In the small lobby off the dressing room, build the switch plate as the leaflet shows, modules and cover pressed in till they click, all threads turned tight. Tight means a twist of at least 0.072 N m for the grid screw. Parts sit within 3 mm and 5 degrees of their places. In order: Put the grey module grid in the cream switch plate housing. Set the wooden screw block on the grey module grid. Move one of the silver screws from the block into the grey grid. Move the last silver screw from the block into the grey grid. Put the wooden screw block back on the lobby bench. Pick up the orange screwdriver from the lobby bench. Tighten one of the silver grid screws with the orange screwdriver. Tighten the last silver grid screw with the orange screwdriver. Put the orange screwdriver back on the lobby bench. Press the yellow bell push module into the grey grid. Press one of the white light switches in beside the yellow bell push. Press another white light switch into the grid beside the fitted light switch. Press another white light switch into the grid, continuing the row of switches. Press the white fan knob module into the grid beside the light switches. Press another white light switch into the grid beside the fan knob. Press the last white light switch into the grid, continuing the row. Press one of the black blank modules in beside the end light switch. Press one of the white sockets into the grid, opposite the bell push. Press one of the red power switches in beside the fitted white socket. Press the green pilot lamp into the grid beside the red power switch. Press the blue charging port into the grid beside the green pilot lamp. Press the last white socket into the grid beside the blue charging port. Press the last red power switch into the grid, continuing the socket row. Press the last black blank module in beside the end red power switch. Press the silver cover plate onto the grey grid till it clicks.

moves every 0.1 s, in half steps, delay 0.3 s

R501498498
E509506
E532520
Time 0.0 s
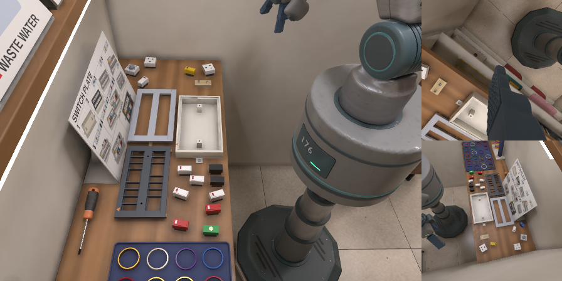C550 R562652506500600500542500409090e585513452

E565540
E598562
E624578
E639587
E639587
E625578
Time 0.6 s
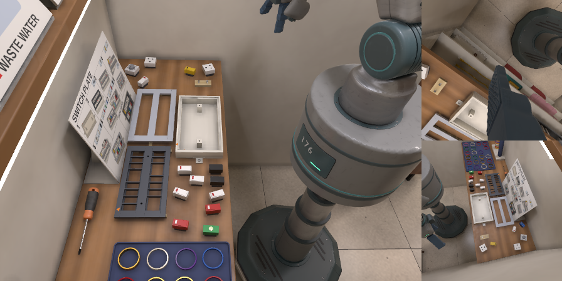C550 R562653506500600500542500409090e585513452

E597561
E561539
hold
hold
hold
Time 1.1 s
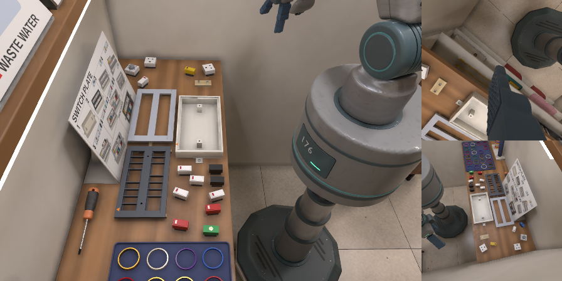C550 R562653506500600500542500409090e585513452

hold
hold
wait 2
R503502499
R503512499e499516502
R501524498e500530500
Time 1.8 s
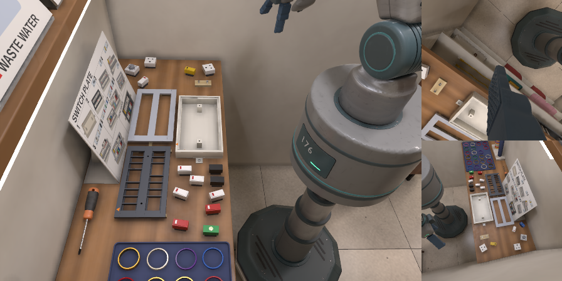C550 R562653506500600500542500409090e585513452

R502534496e500540500
R502542496e498544504
R501552498e496550509
R501552498e496550509
R503544499e498546504
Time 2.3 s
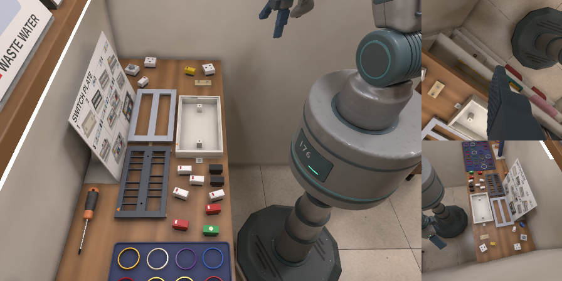C550 R562660506500600500542500409090e585520452

R503538499e499544502
R501540498e499544502
R501538498e499544502
R501540498e499544502
R501540498e499544502
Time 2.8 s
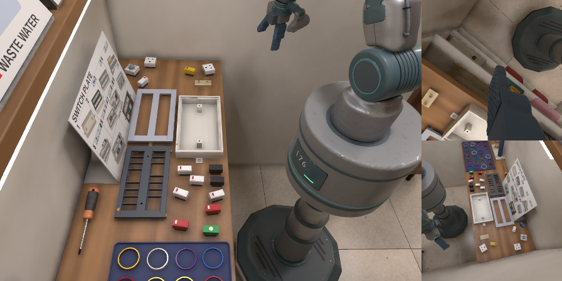C550 R562673506500600500542500409090e585533453

R501540498e499544502
R503540499e499544502
R503540499e499544502
R501540498e499544502
R501540498e499544502
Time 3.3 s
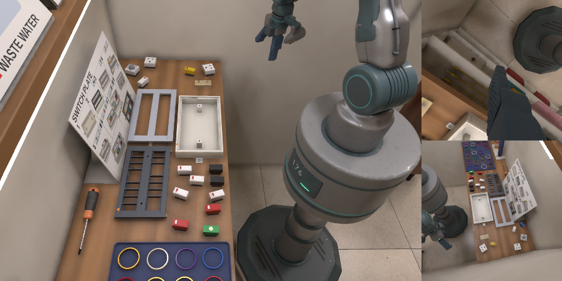C550 R562684506500600500542500409090e585544453

R501540498e499544502
R501538498e499544502
R501538498e499544502
R501538498e499544502
R503534499e501542498
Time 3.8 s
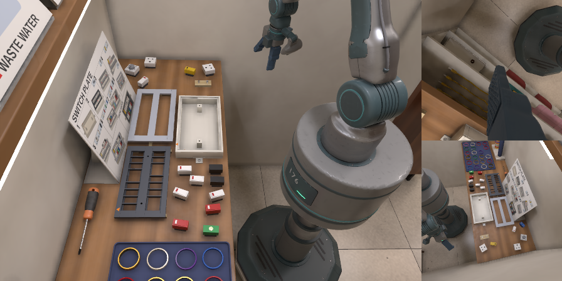C550 R562695506500600500542500409090e585555453

R503522499e503534495
R501510498e502518496
R501502498
hold
hold
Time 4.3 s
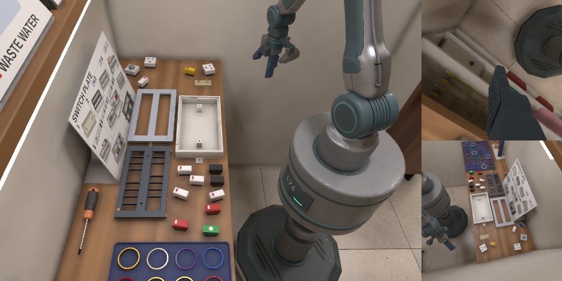C550 R562703506500600500542500409090e585563452

hold
R501498498500500500460
R501498498500500500460
R501498498500500500460
hold
R501498498500500500465
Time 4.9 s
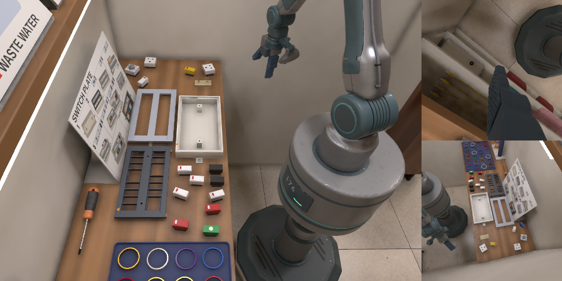C550 R562703506500600500542500409090e585563452

hold
hold
hold
hold
hold
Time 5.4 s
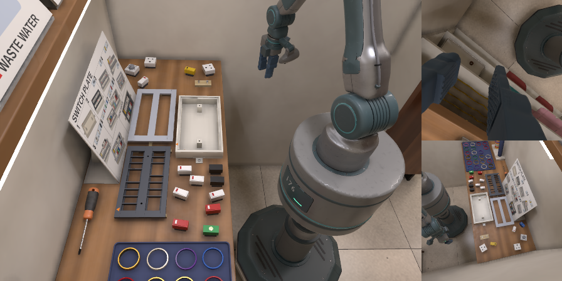C550 R562703506500600500542500409037e585564452

R503498497
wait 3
B500502500
B500511500
R502496496 B501526500
B502540500
B503547500
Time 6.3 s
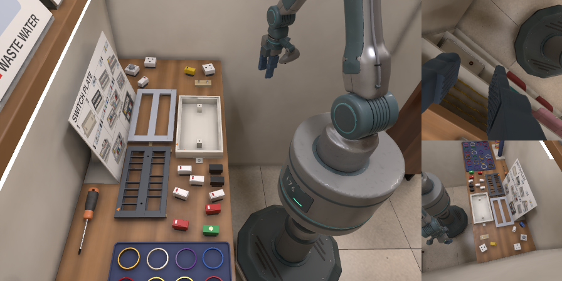C550 R563703505500600500542500409037e586563450

B502544500
B501533500
B501517500
hold
hold
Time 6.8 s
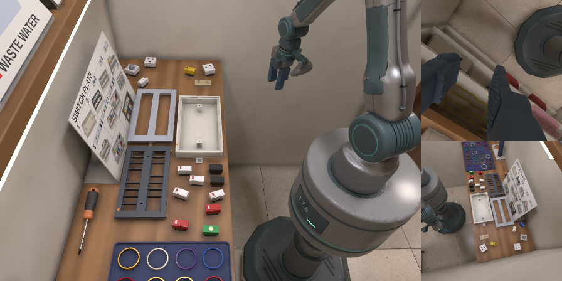C550 R571702484500600500542500409037e594563431

hold
hold
hold
hold
hold
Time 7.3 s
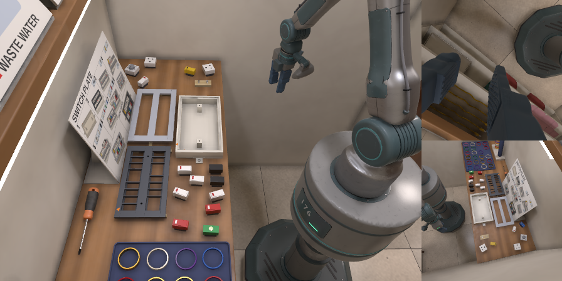C550 R571703484500600500542500409037e594563430

R488498488
R472498474500502500500
R447498452500506500500
R428498432500508500500
R413496420500510500500
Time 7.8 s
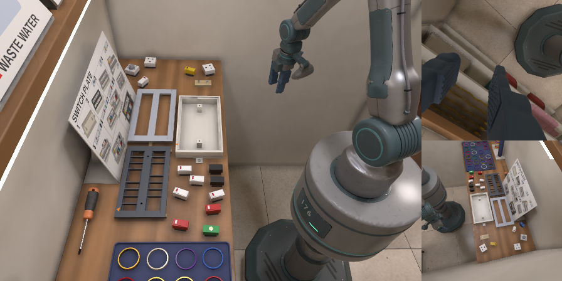C550 R568703482500600500541500409037e592563429

R407496416500510500500
R406498416499510502500
R405498416499508502500
R406498416499508502500
R406498416499510502500
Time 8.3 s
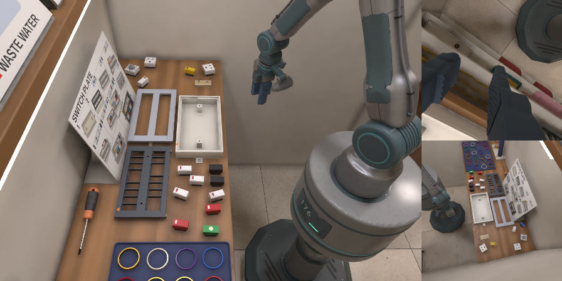C550 R546703462501600501533500406037e582561419

R408498414497510503500
R406498414497510503500
R407498416499510502500
R406498416500510502500
R405498414498510501500
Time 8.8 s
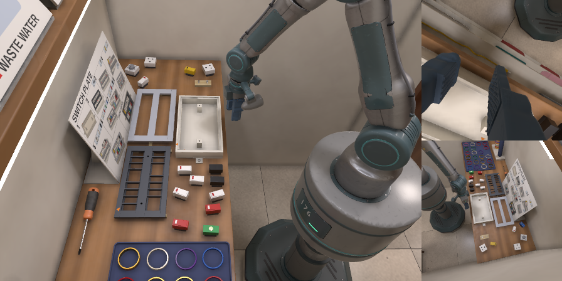C550 R521703440501600501525500403037e569562408

R405498416498510502500
R404496416498508502500
R405498416499508504500
R406500416499510504500
R407502416498510502500
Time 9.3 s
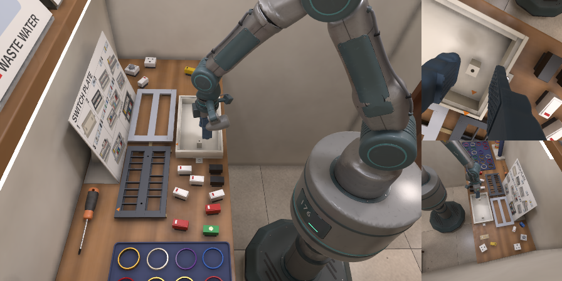C550 R496703418501600501516500401037e556567398

R407514418498510502500
R410528422500510502500
R422542429500510502500
R434548441498508502500
R456540460
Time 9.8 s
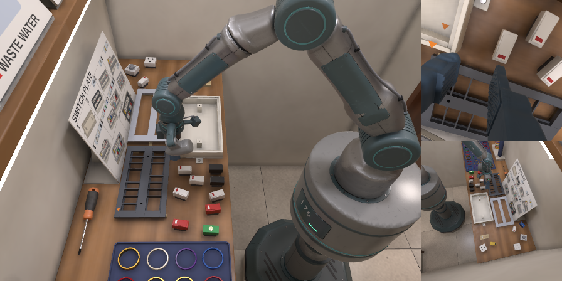C550 R472706396501600501507501400037e542578388

R473526477500502504500
R490510488500502504500
R498502496
hold
hold
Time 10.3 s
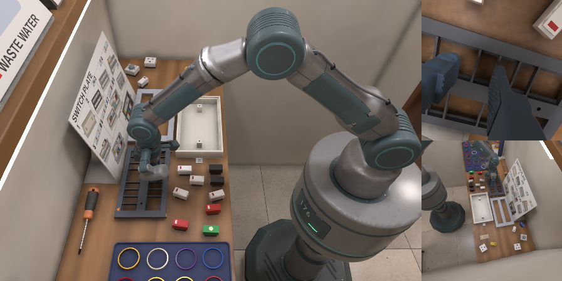C550 R461715386500600501503501400037e533588383

hold
hold
R504496500
hold
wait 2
R504500494
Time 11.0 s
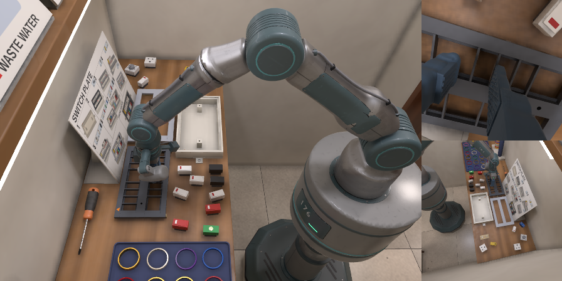C550 R461715386500600500503500400037e533588383

R506506488
R506514490
R504520496
R504520498
R504516500
R504512500
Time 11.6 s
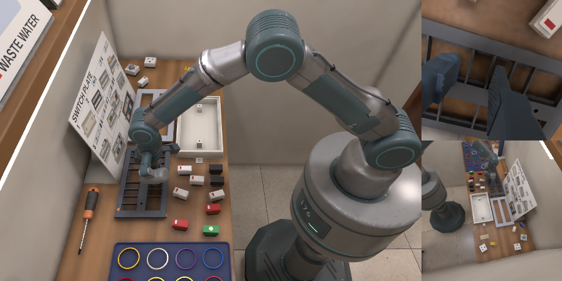C550 R462718385500600500503500400037e532589382

R502506500
R502502500
R502498500
R502496500500500500464
hold
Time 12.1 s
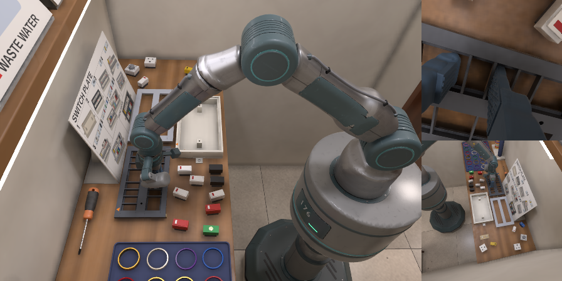C550 R462722385500600500503500400037e531591383

hold
hold
hold
R502488498
R504476500
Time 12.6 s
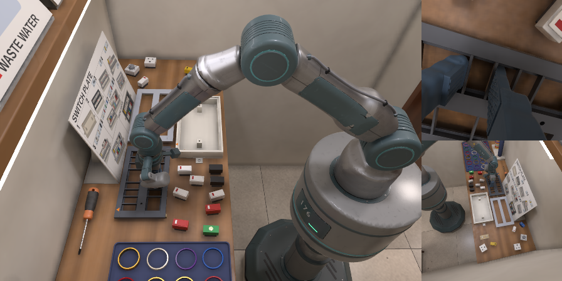C550 R462722385500600500503500400028e531591383

R506456504
R512444514
R525444539
R538458563
R546476577
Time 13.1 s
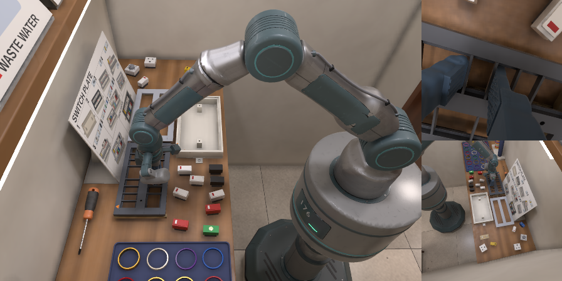C550 R463714386500600500503500400028e534586383

R550488581
R550494583
R552496584
R552496582
R550496581
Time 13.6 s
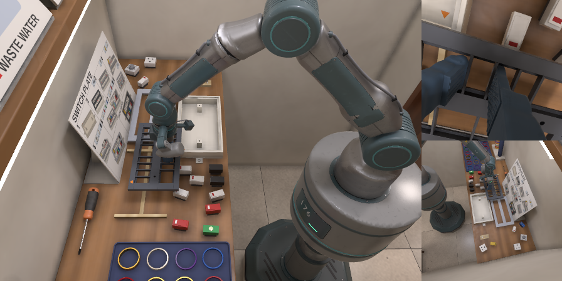C550 R473709406500600500503500400028e542579393

R550496581
R552498583
R550498583
R550500581
R546504573
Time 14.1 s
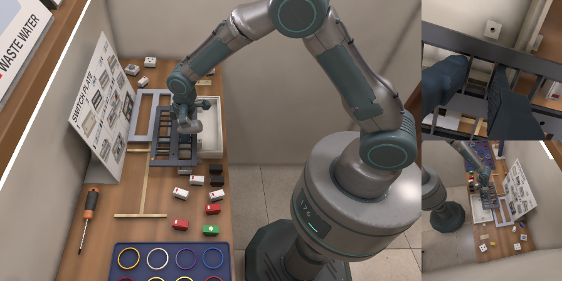C550 R486709428500600500503500400028e548576405

R540510563
R529512543
R517510527
R508504510
R504500502
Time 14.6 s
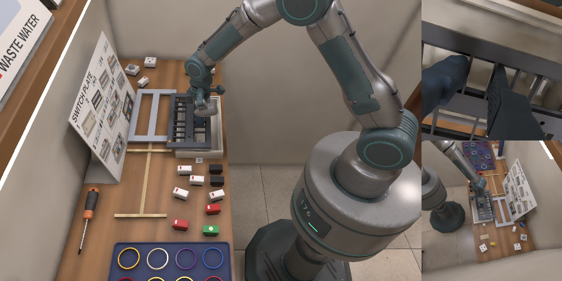C550 R496712446500600500503500400028e552577415

hold
hold
R510496498
R518496496
R530496495498500500500
R534498493
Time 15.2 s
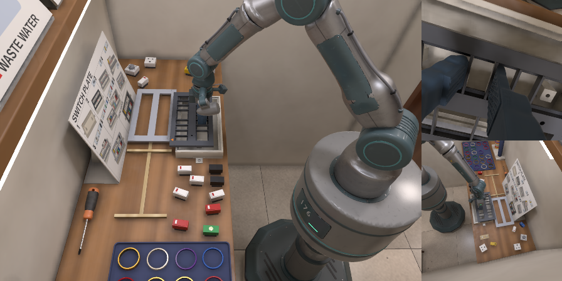C550 R497713448500600500503500400028e552577416

R526504495
R516510496
R508512498
R504510500
R502506500
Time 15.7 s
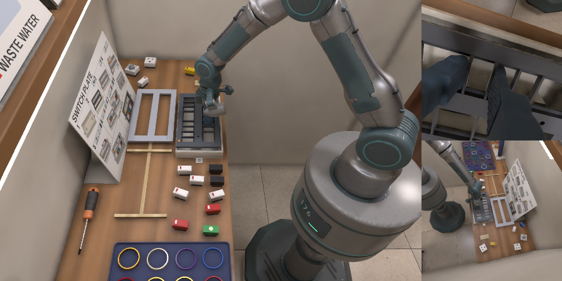C550 R503714447500600499503499400028e554576416

R502502500
R504500498
hold
R502500498
hold
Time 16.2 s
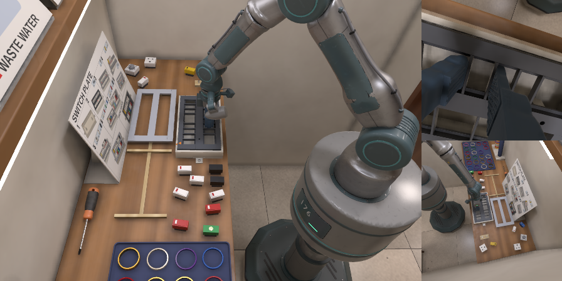C550 R504716447500600500503500400028e554577417

hold
R502498498
R502496498500500500510
R502496498500500500507
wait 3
R504496498
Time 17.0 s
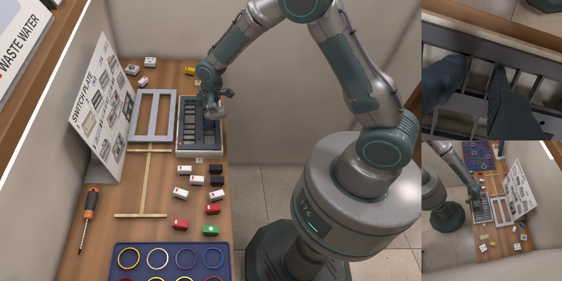C550 R504716447500600500503500400035e554577417

R504490498
R502478498
R502466500
R502464502500504500500
R502470512500514500500
R499482536498542500500
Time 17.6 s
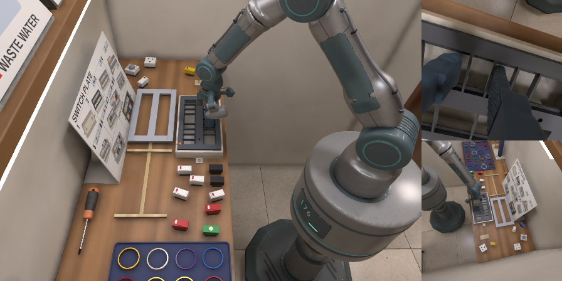C550 R504713446500600500503500400035e555574415

R497490560498568500503
R494496575498586500503
R494496580498592500500
R496498580499594503500
R494498581499592503500
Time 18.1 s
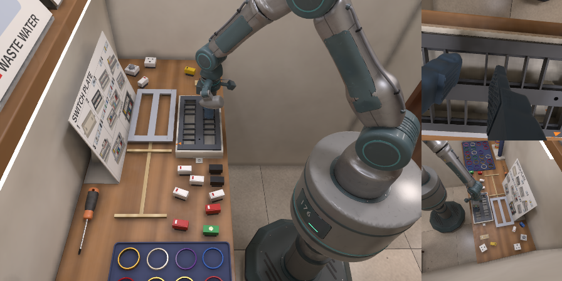C550 R503708456500600498467498405038e557576420

R493498580500592503500
R494498581500594503500
R496496581501594503500
R495496582503594503503
R495498582504592503500
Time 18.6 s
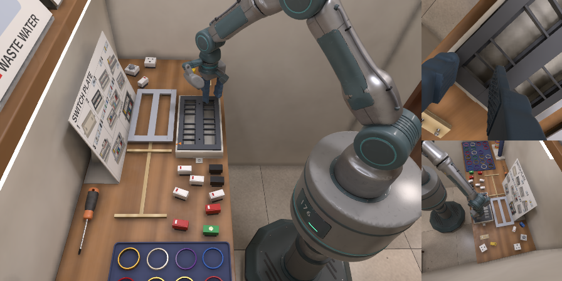C550 R500709477497600497407496463038e557584432

R495498582504592504500
R496498582503594504500
R495498581503594503500
R496504575504594502500
R498512568504592502500
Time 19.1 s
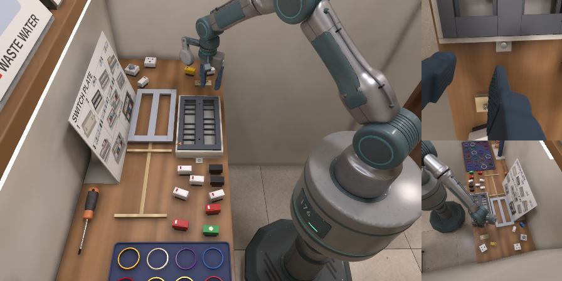C550 R498709499495600502411494545041e557593441

R499520554504586501500
R500526537504578500500
R501526520504558500500
R502520507504536501500
R502510500502516500500
